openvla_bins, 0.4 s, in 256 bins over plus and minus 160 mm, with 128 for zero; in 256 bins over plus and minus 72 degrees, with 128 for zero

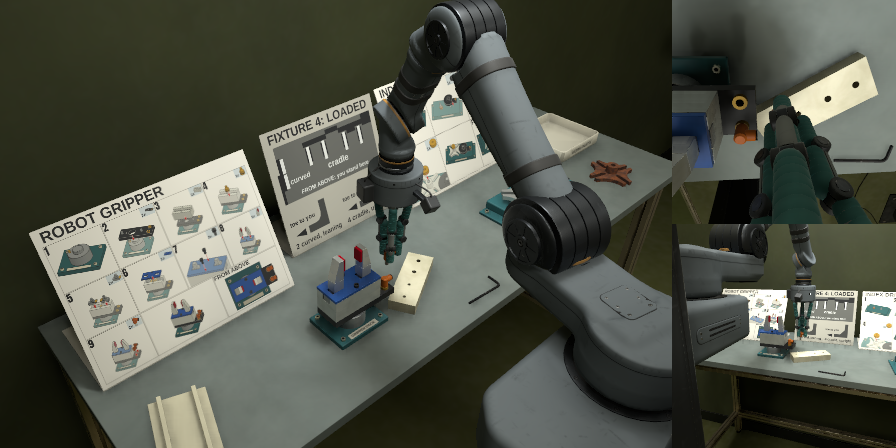R 108 54 1239, 0 80 60, 10 -60 80, 17. Base. Camera 884, -1 -80 -59

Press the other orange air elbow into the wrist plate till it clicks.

108 142 117 128 108 114 18 128 128 128
